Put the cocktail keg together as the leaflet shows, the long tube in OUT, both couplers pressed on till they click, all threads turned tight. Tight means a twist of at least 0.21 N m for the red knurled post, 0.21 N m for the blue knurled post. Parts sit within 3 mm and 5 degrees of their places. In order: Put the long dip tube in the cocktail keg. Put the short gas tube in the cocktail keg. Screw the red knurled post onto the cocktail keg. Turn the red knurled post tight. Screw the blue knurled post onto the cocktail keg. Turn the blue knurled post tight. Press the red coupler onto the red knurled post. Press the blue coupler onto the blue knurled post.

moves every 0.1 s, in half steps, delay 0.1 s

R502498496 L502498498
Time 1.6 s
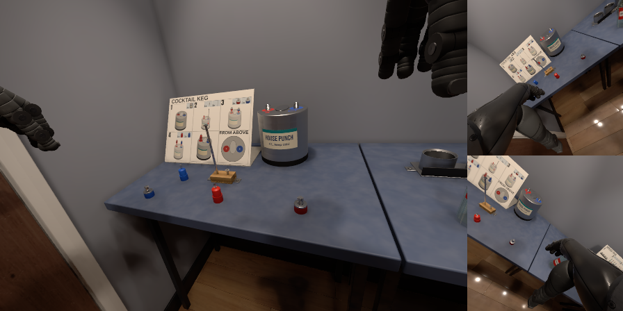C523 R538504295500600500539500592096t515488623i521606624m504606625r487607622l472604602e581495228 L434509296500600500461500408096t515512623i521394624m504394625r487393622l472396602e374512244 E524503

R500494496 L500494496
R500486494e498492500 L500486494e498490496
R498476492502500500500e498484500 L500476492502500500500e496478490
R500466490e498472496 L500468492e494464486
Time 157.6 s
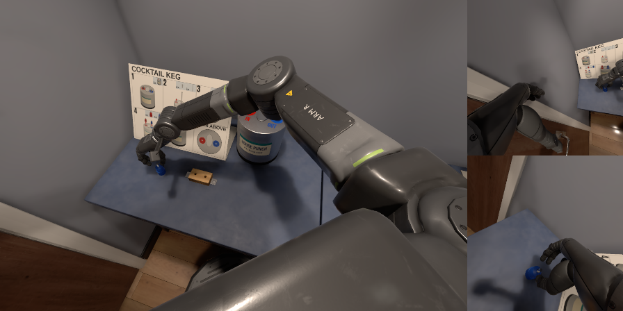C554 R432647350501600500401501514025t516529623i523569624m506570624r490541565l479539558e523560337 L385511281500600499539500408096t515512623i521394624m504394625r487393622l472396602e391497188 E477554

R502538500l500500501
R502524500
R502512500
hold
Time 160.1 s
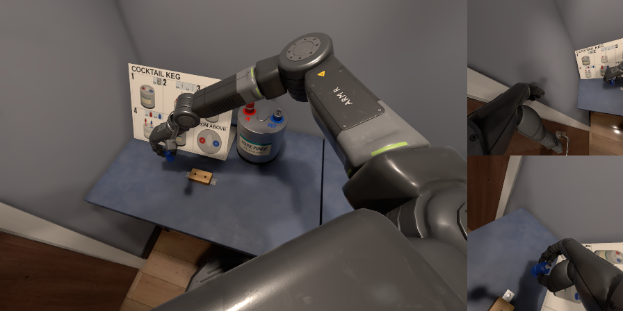C554 R447634354499600501402499518018t514530624i525563626m506563625r490541557l479541552e538551341 L385511281500600499539500408096t515512623i521394624m504394625r487393622l472396602e391497188 E477554

R586428508498506498500e586440496
R588432508498506498500e590448490
R591434510500506500500r500501499
R593434510500506500500
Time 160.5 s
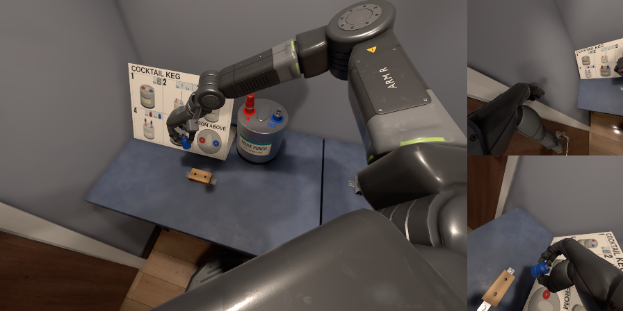C554 R464619356500600500403499523018t514530624i525563626m507563625r490542557l478541551e556540342 L384511281500600499539500408096t515512623i521394624m504394625r487393622l472396602e390497188 E477554

R595440510498506498500
R595440510498506498500
R595442512500506500500e592480460
R597444512500508500500e586486456
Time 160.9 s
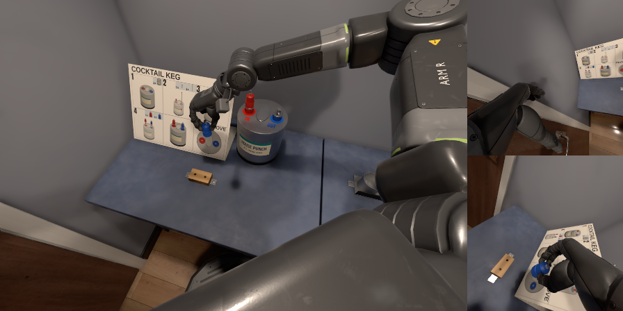C554 R483607359499600501404499527018t514530624i525563626m507563625r490543556l478541551e576534337 L384511281500600499539500408096t515512623i521394624m504394625r487393622l472396602e390497188 E477554

R599448511498508498500e584494452
R599450513498506498500e582502448
R599454515500506500500e576510446
R601458517500506500500e570514445
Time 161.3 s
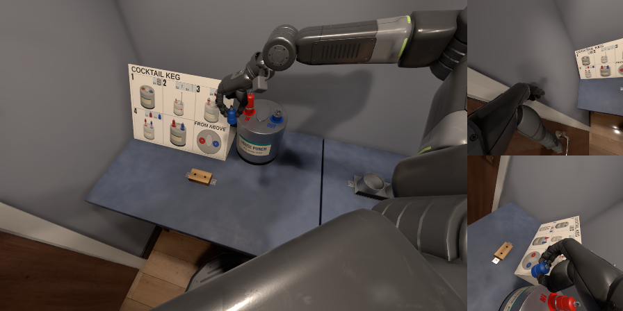C554 R503596362499600501405499532018t514530624i525563626m507563625r490543556l478541551e594533327 L384511281500600500539500408096t515512623i521394624m504394625r487393622l472396602e390497188 E477554

R601462519498506498500e564516445
R603470523498506498500e556520447
R601480527500506498500e548524452
R593496530500506500500e536522460
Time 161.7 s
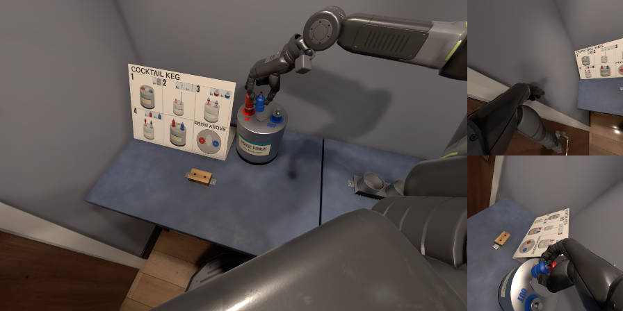C554 R524589367499600500407499537018t514530624i525563626m507563625r490543556l478541551e608536316 L384511281500600500539500408096t515512623i521394624m504394625r487393622l472396602e390497188 E477554

R578516532498506500500
R555526527498506498500t505522493i497486495
R529526517
R508518508
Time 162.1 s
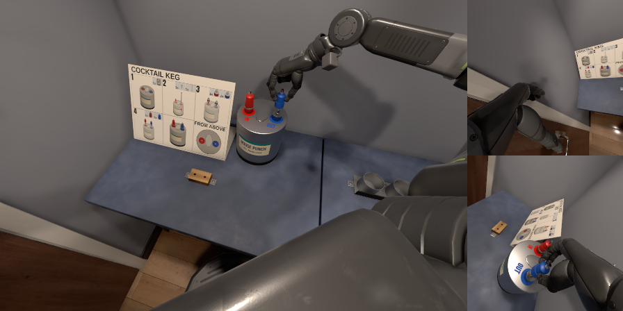C554 R538593374499600500409500541018t515530624i525563626m506563625r490543556l478541551e614541310 L384511281500600500539500408096t515512623i521394624m504394625r487393622l472396602e389497188 E477554

R500508504
hold
hold
hold
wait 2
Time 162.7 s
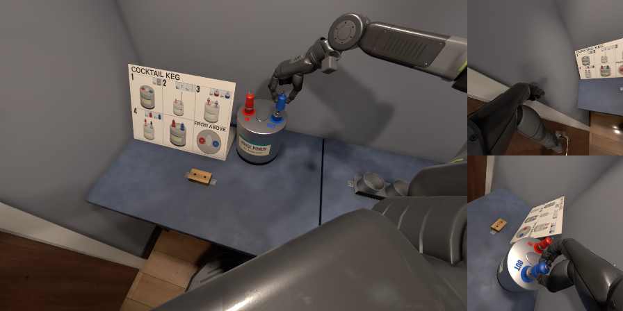C554 R539595374500600500409500541018t515530624i524563626m506563625r490543556l478541551e614541311 L384511281500600500539500408096t515512623i521394624m504394625r487393622l472396602e390497188 E477554

R496500500
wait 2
R498498500
hold
Rt504526490i497484494m499491496
R498502500t505531487i496481493m499488495
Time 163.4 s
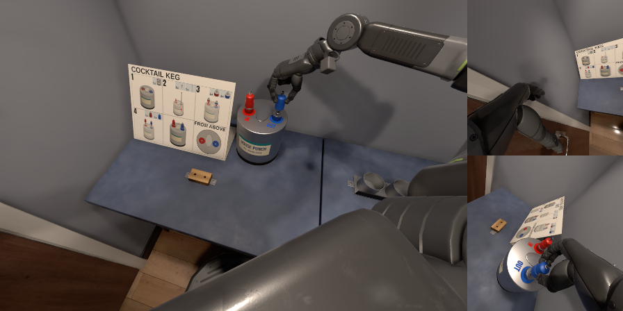C554 R538595374500600500409500541018t515530624i524563626m506563625r490543556l478541551e614541311 L384511281500600500539500408096t515512623i521394624m504394625r487393622l472396602e390497188 E477554

R498506500t505532487
R498512500
R500518500
R500522500
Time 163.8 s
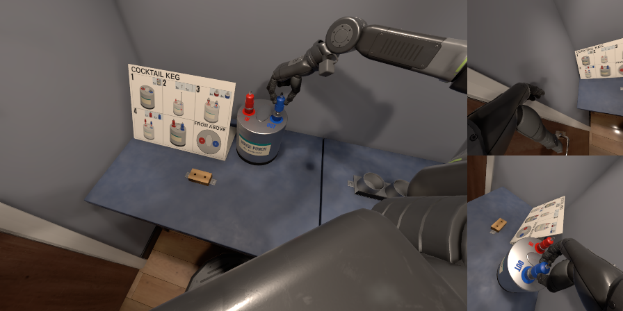C554 R538597374500600500409500541017t515531624i523563626m506562625r490543556l478541551e614541311 L384511281500600500539500408096t515512623i521394624m504394625r487393622l472396602e390497188 E477554

R500524500
R498522500
R498520500
R500520500
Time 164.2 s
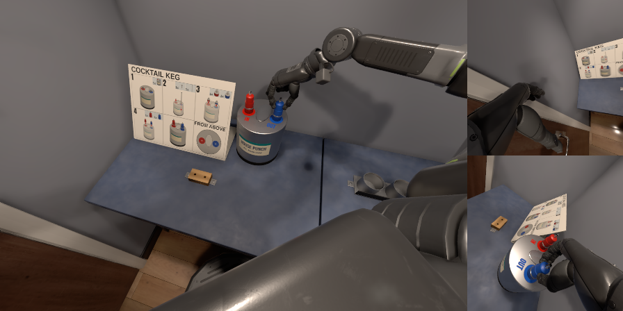C554 R538601375500600500409500541017t515530624i523563626m506562625r490543556l478541551e613542312 L384511281500600500539500408096t515512623i521394624m504394625r487393622l472396602e390497188 E477554

R500524500500500500500
R500526500
Rt504532487i498482493m500487494
hold
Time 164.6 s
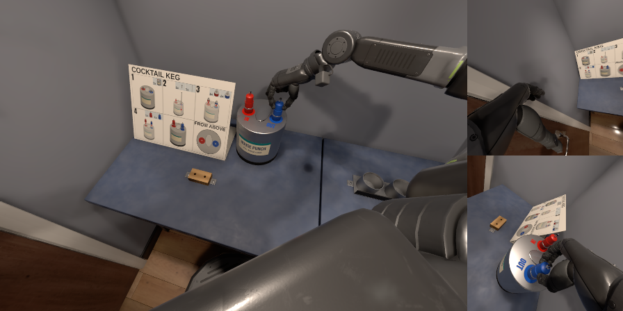C554 R538602375499600501409498541017t514530624i523563626m506562624r490543556l478541551e613543312 L384511281500600500539500408096t515512623i521394624m504394625r487393622l472396602e390497189 E477554

hold
R500518500
R500510500
R500502500
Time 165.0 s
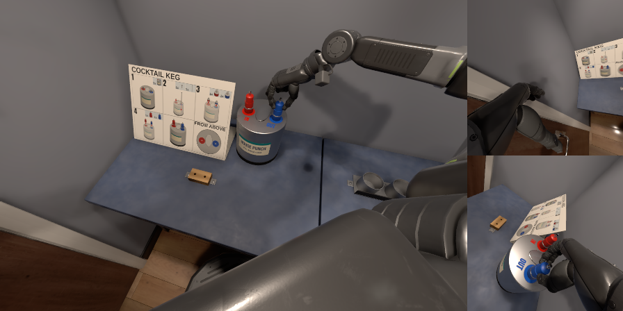C554 R538602375499600501409499541017t514530624i523562626m506562624r490543556l478541551e613543312 L384511281500600500539500408096t515512623i521394624m504394625r487393622l472396602e390497189 E477554

R500492500
R498488500
R498486500
hold
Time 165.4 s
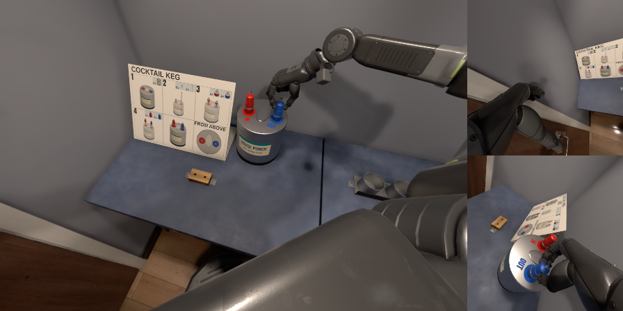C554 R538601374500600500409500541017t515530624i523563626m506562625r490543556l478541551e614543311 L385511281500600499539500408096t515512623i521394624m504394625r487393622l472396602e390497188 E477554

R498486500
hold
hold
R498490498t503525491i498485495m499489495
R498492498500498500500t501510497i499494498m500496498
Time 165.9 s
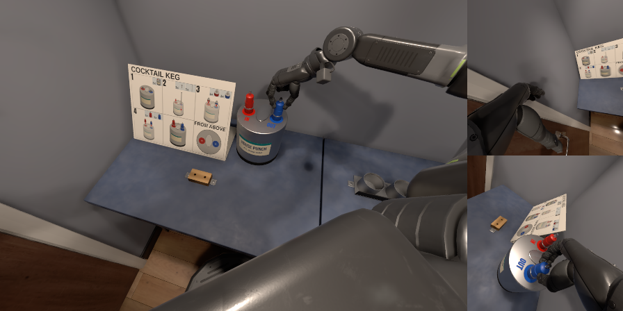C554 R538601374500600500409500541017t515531624i523563626m506563625r490543556l478541551e614543311 L384511281500600499539500408096t515512623i521394624m504394625r487393622l472396602e390497188 E477554

R498494498t500499500i500501500m500501500
R498494498500500500500t500499500
Rt500499500i500502500m500502500
R500494496t500499500i500503500m500503500
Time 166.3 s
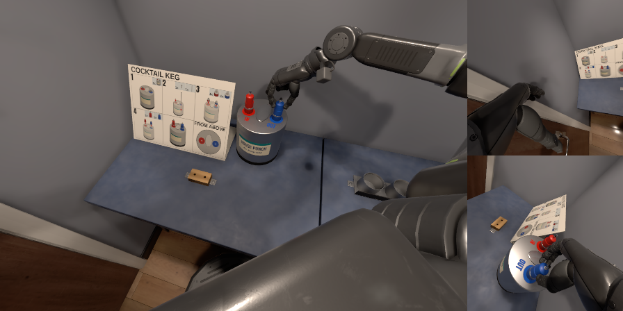C554 R538600375499600500408499540022t514527625i524564626m506564625r490543556l478541551e613543311 L384511281500600499539500408096t515512623i521394624m504394625r487393622l472396602e390497188 E477554

R500486498t500496499i500505500m500505500r500500501l500500501
R500472500t501491499i500509499m500510500r500500503l500500503
R500452498t501490499i500510499m500510500r500499503l500499503
R504436492t500494500i500507500r500498506l501498505e504484492
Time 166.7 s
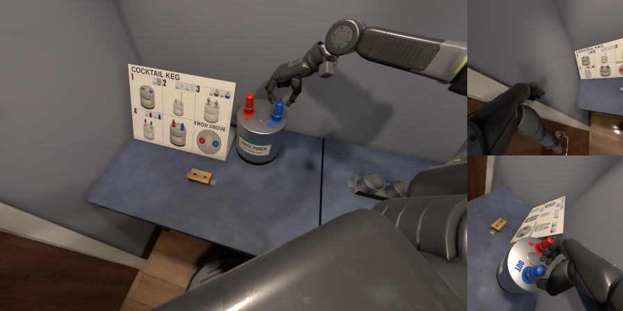C554 R538596375499600500408499540036t515521624i524572625m506572625r490542558l478541553e614542311 L384511281500600499539500408096t515512623i521394624m504394625r487393622l472396602e390497188 E477554

R517428479500494498500r500498505l500499503
R532432464500488498500r500500504l500500503
R552448450500484500500r500500502l500500502
R569462437500482500500r500500502
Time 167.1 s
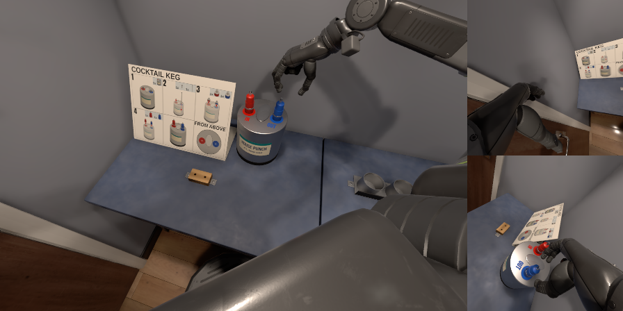C554 R543582369500600501406500535045t515517624i524577626m506577625r490541564l478540557e617541307 L384511281500600499539500408096t515512623i521394624m504394625r487393622l472396602e390497188 E477554

R579476430500482500500
R583482428498480500500r500500502l501500501
R583484430498480498500
R581484434498480498500e517548443
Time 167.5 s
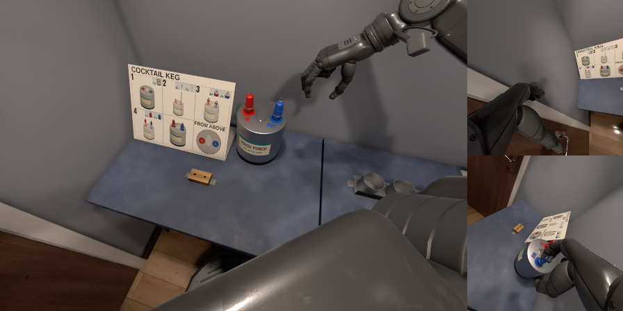C554 R560577356499600501403499522045t515517624i524577626m506577625r490540566l479540559e624549294 L384511281500600500539500408096t515512623i521394624m504394625r487393622l472396602e389497188 E477554

R579480438498480498500l500499501e512546451
R573478443498482500500
R556482457498486500500
R535488472498492498500
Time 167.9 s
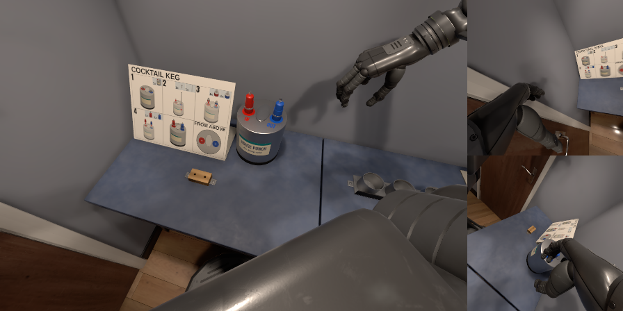C554 R576573344499600502400499510045t515517624i524577626m506577625r490541566l479539560e627559283 L384511281500600500539500408096t515512623i521394624m504394625r487393622l472396602e389497188 E477554

R516492489498496498500
R504498498
hold
hold
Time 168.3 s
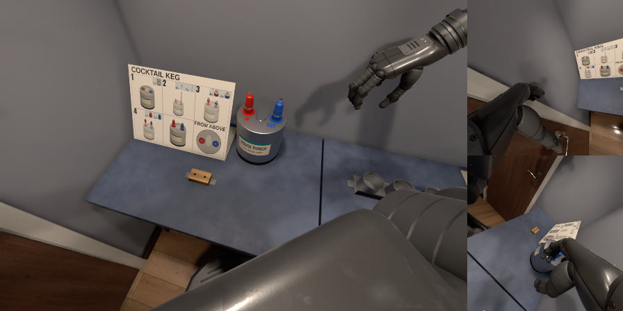C554 R580572341500600501400499507045t515517624i524577626m506577625r490541566l479539560e628561281 L384511281500600500539500408096t515512623i521394624m504394625r487393622l472396602e389497189 E477554

hold
hold
hold
hold
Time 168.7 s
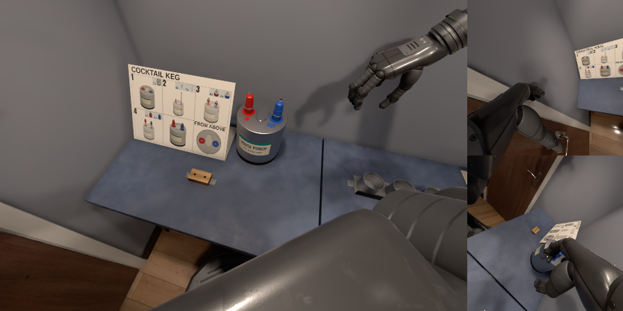C554 R580572341500600501400500507045t515517624i524577626m506577625r490541566l478539560e628561281 L384511281500600500539500408096t515512623i521394624m504394625r487393622l472396602e389497188 E477554

hold
hold
hold
hold
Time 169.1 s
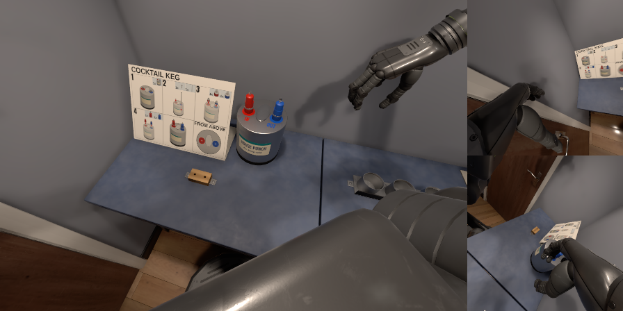C554 R580572341500600501400500507045t515517624i524577626m506577625r490541566l479539560e628561281 L384511281500600500539500408096t515512623i521394624m504394625r487393622l472396602e389497188 E477554

done
